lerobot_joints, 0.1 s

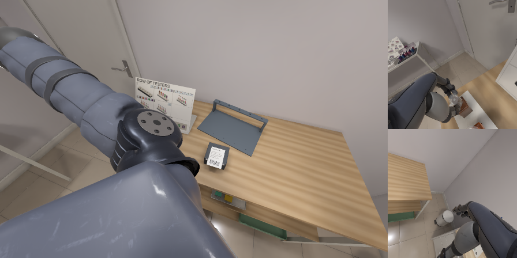R joints -51 82 99 121 95 -99 23, 352 -437 526, 0 0 -100, 100 0 0, 96, tips 15 -12 123, 21 106 124, 4 106 125, -13 107 122, -28 104 102. L joints 57 127 -132 98 -149 34 -20, -74 730 138, 12 14 -98, 66 -75 -3, 20, tips 15 -29 124, 23 -64 125, 7 -63 126, -10 -43 56, -22 -42 51. Torso joints 858. Base. Head 63 51. Camera 85 68 724, 29 56 -77, 89 -46 0
{"right_j1.pos": -51.4, "right_j2.pos": 82.1, "right_j3.pos": 99.2, "right_j4.pos": 120.7, "right_j5.pos": 95.4, "right_j6.pos": -99.3, "right_j7.pos": 23.3, "right_grip.pos": 100, "right_thumb_x.pos": 14.9, "right_thumb_y.pos": -12.0, "right_thumb_z.pos": 123.1, "right_index_x.pos": 21.1, "right_index_y.pos": 105.7, "right_index_z.pos": 124.2, "right_middle_x.pos": 3.9, "right_middle_y.pos": 106.3, "right_middle_z.pos": 125.3, "right_ring_x.pos": -12.6, "right_ring_y.pos": 106.7, "right_ring_z.pos": 121.6, "right_little_x.pos": -28.2, "right_little_y.pos": 104.4, "right_little_z.pos": 102.2, "left_j1.pos": 57.5, "left_j2.pos": 126.9, "left_j3.pos": -132.4, "left_j4.pos": 98.4, "left_j5.pos": -149.5, "left_j6.pos": 34.1, "left_j7.pos": -20.3, "left_grip.pos": 21, "left_thumb_x.pos": 14.8, "left_thumb_y.pos": -29.0, "left_thumb_z.pos": 124.3, "left_index_x.pos": 23.4, "left_index_y.pos": -64.1, "left_index_z.pos": 125.2, "left_middle_x.pos": 6.8, "left_middle_y.pos": -63.3, "left_middle_z.pos": 125.5, "left_ring_x.pos": -10.5, "left_ring_y.pos": -43.1, "left_ring_z.pos": 55.6, "left_little_x.pos": -22.1, "left_little_y.pos": -41.8, "left_little_z.pos": 51.0, "t1.pos": 858.3, "forward.pos": 0.0, "left.pos": 0.0, "turn_left.pos": 0.0, "pan.pos": 62.7, "tilt.pos": 50.7}

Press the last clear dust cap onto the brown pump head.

{"right_j1.pos": -51.4, "right_j2.pos": 82.2, "right_j3.pos": 99.2, "right_j4.pos": 120.8, "right_j5.pos": 95.4, "right_j6.pos": -99.4, "right_j7.pos": 23.4, "right_grip.pos": 100, "right_thumb_x.pos": 14.9, "right_thumb_y.pos": -12.0, "right_thumb_z.pos": 123.1, "right_index_x.pos": 21.1, "right_index_y.pos": 105.6, "right_index_z.pos": 124.3, "right_middle_x.pos": 3.9, "right_middle_y.pos": 106.3, "right_middle_z.pos": 125.3, "right_ring_x.pos": -12.6, "right_ring_y.pos": 106.7, "right_ring_z.pos": 121.6, "right_little_x.pos": -28.2, "right_little_y.pos": 104.3, "right_little_z.pos": 102.2, "left_j1.pos": 58.3, "left_j2.pos": 126.4, "left_j3.pos": -133.2, "left_j4.pos": 97.9, "left_j5.pos": -149.8, "left_j6.pos": 34.1, "left_j7.pos": -20.0, "left_grip.pos": 4, "left_thumb_x.pos": 15.2, "left_thumb_y.pos": -43.3, "left_thumb_z.pos": 120.3, "left_index_x.pos": 22.3, "left_index_y.pos": -57.1, "left_index_z.pos": 123.2, "left_middle_x.pos": 6.4, "left_middle_y.pos": -55.3, "left_middle_z.pos": 122.5, "left_ring_x.pos": -10.7, "left_ring_y.pos": -43.4, "left_ring_z.pos": 55.3, "left_little_x.pos": -21.6, "left_little_y.pos": -41.8, "left_little_z.pos": 51.1, "t1.pos": 858.3, "forward.pos": 0.1, "left.pos": 0.2, "turn_left.pos": 0.0, "pan.pos": 62.5, "tilt.pos": 50.7}
